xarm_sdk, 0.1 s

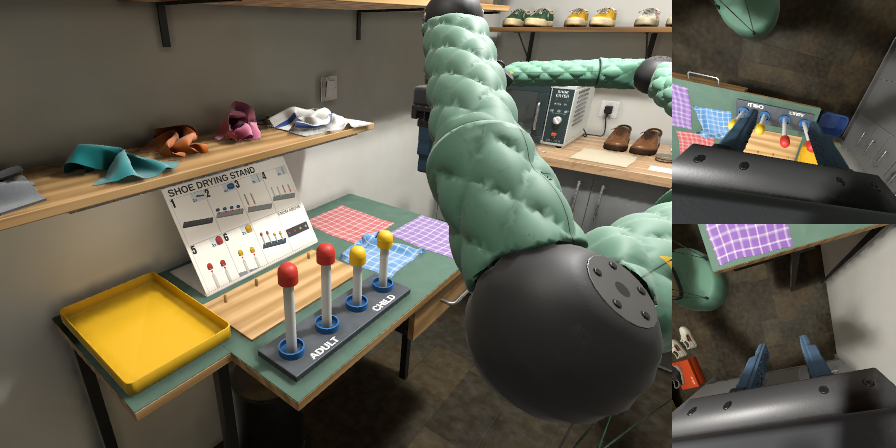R 799 -518 282, 0 22 -98, 100 0 0, 44. L 462 416 443, 0 0 -100, 0 100 0, 71. Base. Camera 125 1050 645, 60 -68 -42, -75 -66 0
right.set_servo_cartesian([798.6, -517.6, 281.5, -179.8, -12.8, 90.0])
right.set_gripper_position(343)
left.set_servo_cartesian([461.5, 415.8, 443.0, 179.9, 0.2, 179.8])
left.set_gripper_position(548)
base.move(0.0, 0.0, 0.0)

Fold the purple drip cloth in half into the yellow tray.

right.set_servo_cartesian([797.0, -512.5, 279.2, -179.7, -12.8, 90.0])
left.set_servo_cartesian([466.6, 405.2, 439.8, 179.9, 0.2, 181.8])
left.set_gripper_position(525)
